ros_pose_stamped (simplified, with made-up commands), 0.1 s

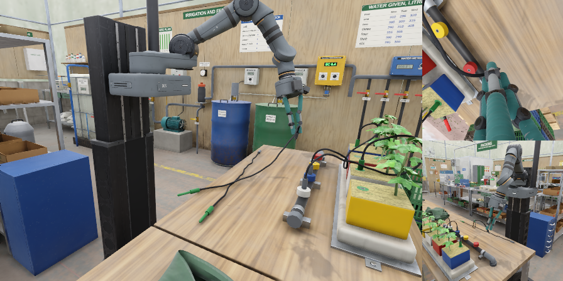R 593 228 139, 28 -15 -95, -96 -14 -26, 14. Base. Camera 724 -691 320, -46 85 -25, 87 49 2
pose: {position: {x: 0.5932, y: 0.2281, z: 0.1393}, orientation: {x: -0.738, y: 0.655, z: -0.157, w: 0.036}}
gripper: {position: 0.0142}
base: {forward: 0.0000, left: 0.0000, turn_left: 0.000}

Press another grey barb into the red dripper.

pose: {position: {x: 0.6342, y: 0.2274, z: 0.1383}, orientation: {x: -0.748, y: 0.621, z: -0.234, w: 0.013}}
gripper: {position: 0.0001}
